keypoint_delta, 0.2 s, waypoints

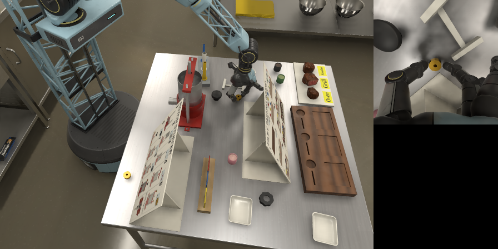R 238 1000 898, -1 100 0, 85 0 53, 35, tips 0 -30 175, 30 124 157, 0 28 178, -30 122 160. Base. Camera 1024, -2 81 59, 100 2 0

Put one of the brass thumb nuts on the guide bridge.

R500500500507501505493500496t500505501i500500500m500495501r500502497
